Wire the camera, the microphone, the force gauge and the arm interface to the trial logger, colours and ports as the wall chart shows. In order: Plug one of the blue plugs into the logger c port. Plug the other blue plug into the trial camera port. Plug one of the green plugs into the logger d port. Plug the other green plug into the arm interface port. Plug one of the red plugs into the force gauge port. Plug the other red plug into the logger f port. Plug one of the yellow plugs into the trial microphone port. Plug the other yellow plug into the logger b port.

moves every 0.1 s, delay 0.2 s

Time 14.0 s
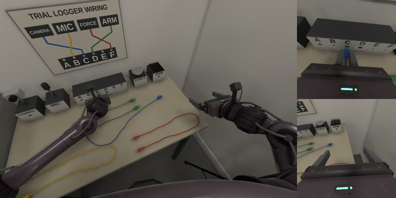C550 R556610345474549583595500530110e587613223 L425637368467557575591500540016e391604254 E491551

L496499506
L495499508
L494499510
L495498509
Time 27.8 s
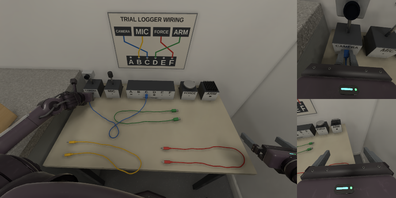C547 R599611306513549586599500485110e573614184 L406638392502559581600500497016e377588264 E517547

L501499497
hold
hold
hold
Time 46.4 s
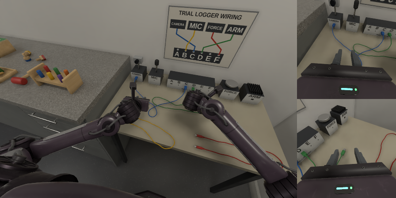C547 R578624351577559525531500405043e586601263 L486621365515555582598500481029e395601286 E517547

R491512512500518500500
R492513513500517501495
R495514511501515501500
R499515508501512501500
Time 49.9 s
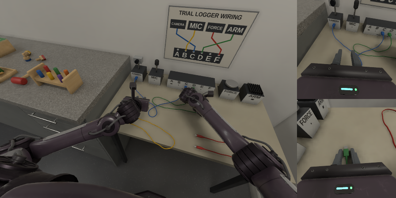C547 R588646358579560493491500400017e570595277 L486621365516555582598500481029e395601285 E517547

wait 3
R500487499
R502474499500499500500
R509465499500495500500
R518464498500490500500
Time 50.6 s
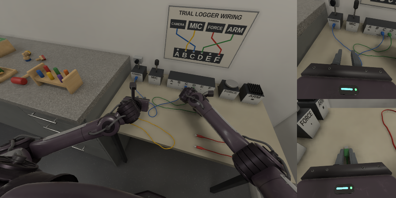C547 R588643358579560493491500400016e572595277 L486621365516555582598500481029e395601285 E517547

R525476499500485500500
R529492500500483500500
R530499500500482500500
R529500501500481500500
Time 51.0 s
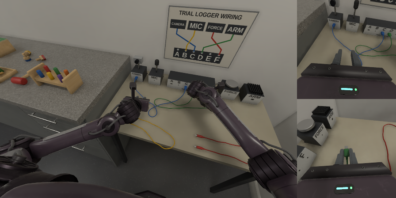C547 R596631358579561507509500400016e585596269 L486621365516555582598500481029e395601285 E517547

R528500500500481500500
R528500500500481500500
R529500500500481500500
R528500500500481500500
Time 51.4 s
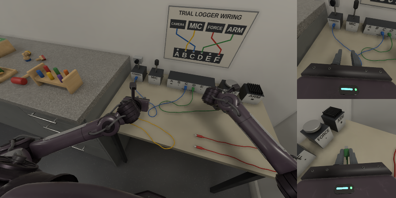C547 R608631359574561529537500407016e599594258 L486621365516555582598500481029e395601285 E517547

R527499500500481500500e526485474
R527499500500481501500
R527499500500481501500
R527499500501481500500
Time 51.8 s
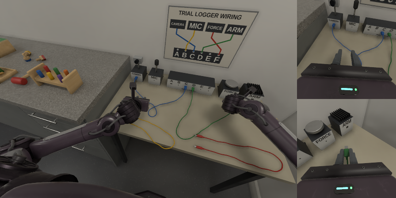C547 R621632359563561549562499421016e610588246 L486621365516555582598500481029e394601285 E517547

R527500499501481500500
R527499499500481500500
R526498499500481500500
R525500500501482500500
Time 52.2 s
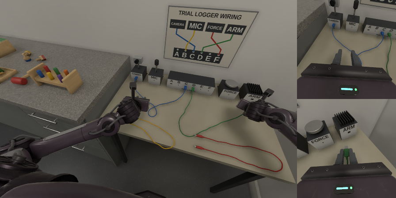C547 R633632360546561565581500442016e617580236 L486621365516555582598500481029e394601286 E517547

R525504505500483500500
R523509511500485500500
R516512519
R509512523500498500500
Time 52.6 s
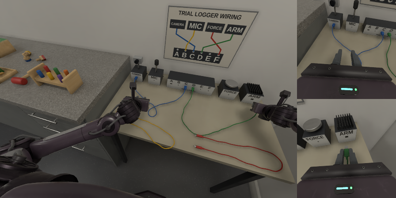C547 R644633362528561574594499466016e618577236 L486621365515555582598500481029e394601286 E517547

R504507520
R502501512
R500498505
R500499501
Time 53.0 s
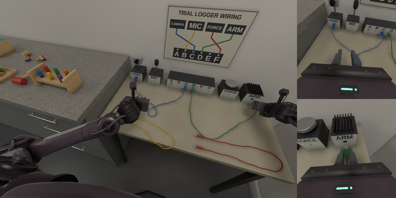C547 R649638370524561575595500470016e614579245 L486621365515555582598500481029e394601285 E517547

hold
hold
hold
hold
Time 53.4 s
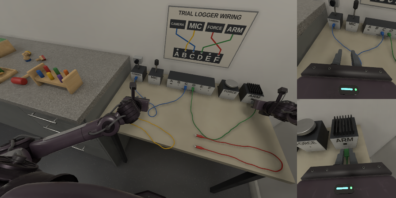C547 R649638371524561575595500470016e614580246 L486621365515555582598500481029e394601285 E517547

R498498499
R497498500
hold
hold
hold
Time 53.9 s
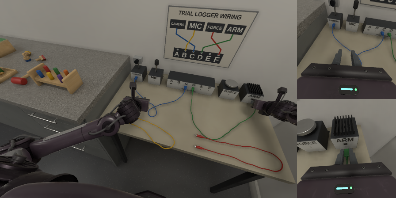C547 R649638371524561575595500470016e614580246 L486621365515555582598500481029e394601286 E517547

R499498501501499500500
R499498504
R500499506
R500498507
R501498507
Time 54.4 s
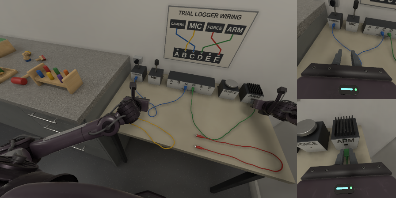C547 R649638373523560576596500471016e613580248 L486621365515555582598500481029e394601286 E517547

R501497508
R502497510
R502496510
R502496509
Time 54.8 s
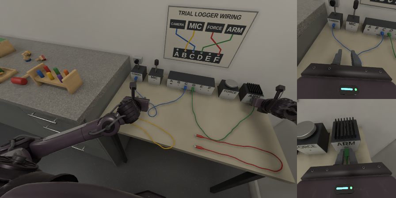C547 R650638376523561576596500471016e611579253 L486621365515555582598500481029e394601286 E517547

R501495506
R499496501
R498498497
R497498497
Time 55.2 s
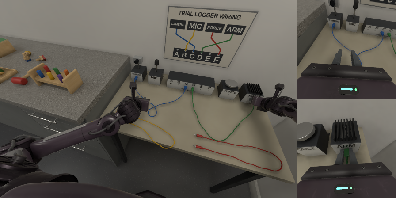C547 R650638377523562575596500471016e611579254 L486621365515555582598500481029e395601286 E517547

hold
R497498498500499500500
hold
R497498498500499500513
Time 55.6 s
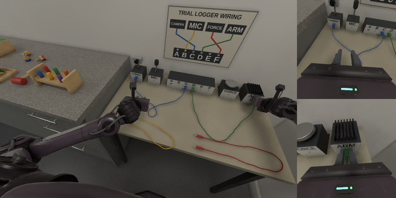C547 R650638376524561576596500470016e611579252 L486621365515555582598500481029e394601285 E517547

hold
hold
hold
hold
hold
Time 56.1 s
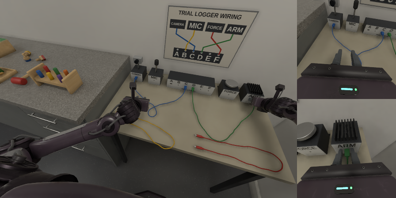C547 R649638376523561576596500471029e611579252 L486621365515555582598500481029e394601285 E517547

R499498498 L499498500
R497493491 L495489499503502499500
R494486482 L490478497506505499500
R487475479 L484466496508508498500
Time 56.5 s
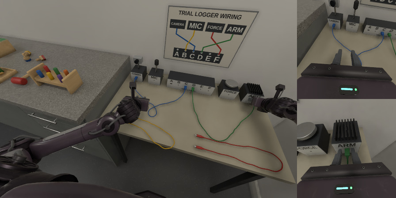C547 R649637375523561576596500471029e612579249 L485619365517554583598500480029e393600284 E517547

R479468482 L480457496510510496500e484501463
R467472491 L478454497511511496500e481492466
R457480500 L477452498512511496500e479482473
R452486504 L478453498511511495500e480480476
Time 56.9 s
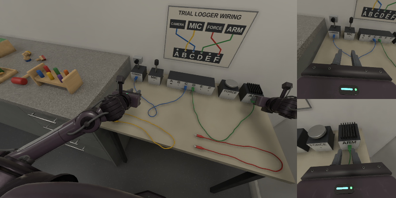C547 R640626368523560576596500471029e618576240 L478602364531540586594499466029e385598271 E517547

R451486504 L480456497510510495500e487487476
R453485503 L484464497508508496500
R457486502 L488474497506505497500
R466490502 L494485498
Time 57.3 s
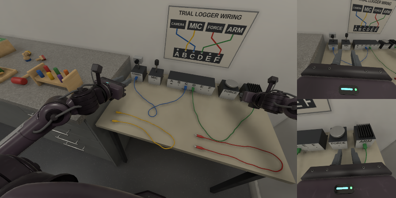C547 R620620370523561576596500471029e618576241 L470584363547526585588499452029e379592259 E517547

R477493501
R488496500
hold
L499499499
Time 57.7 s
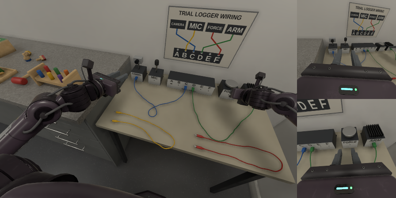C547 R609617371523561576596500471029e616577244 L468580363548523585587499451029e379593258 E517547

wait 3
R501500499
R501501499
hold
hold
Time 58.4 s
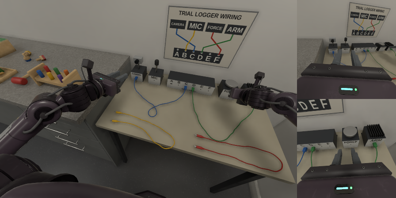C547 R609617371523561576596500471029e616577244 L468580363548523585587499451029e379593258 E517547

hold
B500502504
B499506516
B497512533
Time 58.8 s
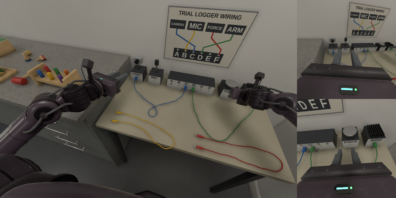C547 R609617371523561576596500471029e616577244 L468580363548523585587499451029e379593258 E517547

B495518549
B494523559
B494525565
B494525565
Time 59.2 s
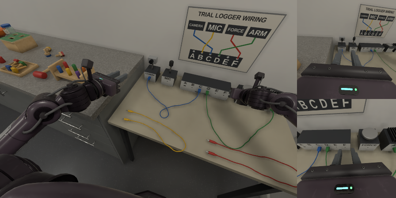C547 R609617371523561576596500472029e616577244 L468580363548523585587499451029e378593257 E517547

R501499499 B495522559
B496518549
B497513535
B498507519
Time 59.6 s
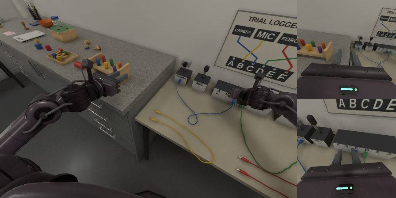C547 R609617371523561576596499471029e617577243 L468581363548523585587499451029e380593257 E517547

hold
hold
hold
hold
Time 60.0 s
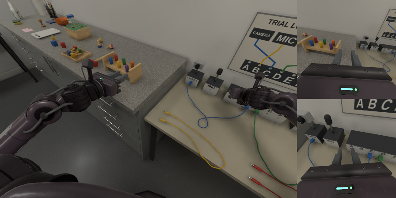C547 R609617371523561576596500471029e616577244 L468580363548523585587499451029e379592258 E517547

hold
hold
hold
hold
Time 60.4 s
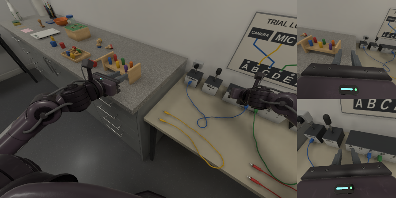C547 R609617371523561576596500471029e616577244 L468580363548523585587499451029e379593258 E517547

E497500
E480500
E450500
E416501
E390501
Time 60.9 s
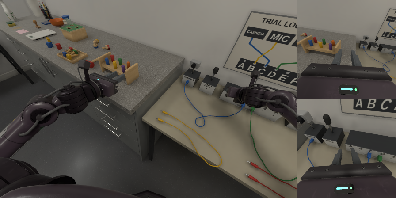C547 R598617379517561578598500479029e615577253 L458580360541523588591499458029e377593249 E513547

E379501
E386501
E409501
E444501
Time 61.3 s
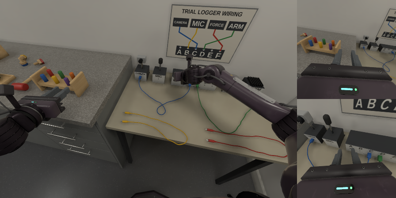C547 R517617411478561577596500527029e591577307 L402580328495523597600499505029e384593192 E485547

hold
hold
hold
hold
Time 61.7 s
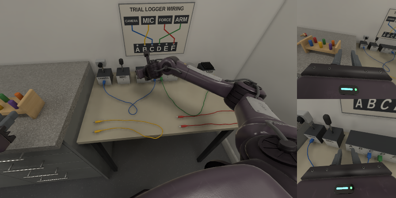C547 R482617412464561571589500545029e575577324 L386580309477523595597499524029e393592171 E474548

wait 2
R509501492500496500500
R519503485500491500500
R528505477500487500500
R534507472500483500500
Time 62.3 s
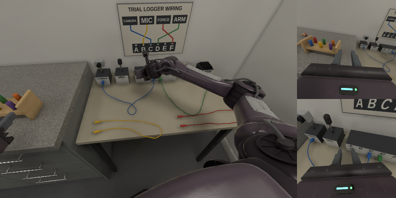C547 R485617410461561569587499549029e581576322 L386580308476523594597499525029e394592171 E474548

R538508469500481500500
R539508468500481500500
R539509468499481500500
R539509468499481500500
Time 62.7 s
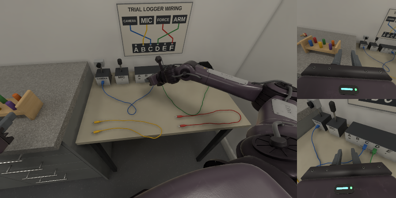C547 R499621398445561558572499569029e599567310 L386580308476523594597499524029e393592171 E474548

R539508468500481500500
R539508468500481501497
R539508468499481500500
R540508467500481500497
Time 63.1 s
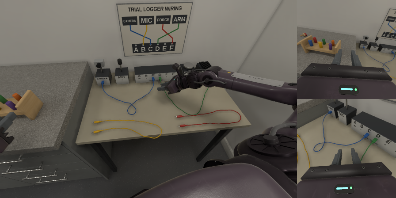C547 R516624384432561540550499587029e609554298 L386580309476523594597499525029e393592171 E474548

R540509467500481500500
R541509467499481500500
R540509468499481500500
R539509468500481500500
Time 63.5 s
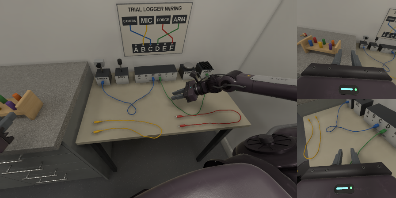C547 R534628370423562519524500597026e611545292 L386580309476523594597499525029e393592171 E474548

R533511471500483500500
R523513476500486500500
R510512484500491500500
R501509492
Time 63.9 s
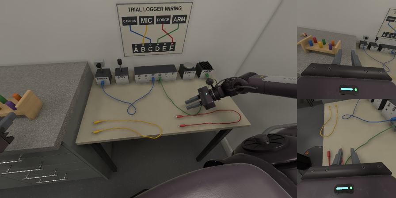C547 R549633357421561498497500600026e611543292 L385580309476523594597499525029e393592171 E474548

R498505496
R498502498
hold
hold
